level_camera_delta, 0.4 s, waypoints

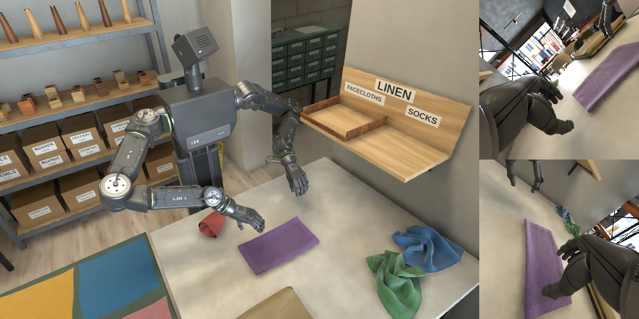R -19 807 700, 18 98 -4, 98 -19 -12, 60, tips 13 3 104, 18 76 105, 3 76 105, -11 76 103, -24 77 91. L 166 803 867, 12 92 -38, -27 40 88, 41, tips 13 -13 104, 18 -66 105, 3 -66 105, -11 -67 102, -24 -68 91. Base. Camera 907, -4 58 81, 100 8 0

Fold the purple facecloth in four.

R553508488499455515504t500496500i500503500m500503500r500503500l500503499 L515486524505508501501t500501500i500499500m500499500r500499500l500499500 B500500500
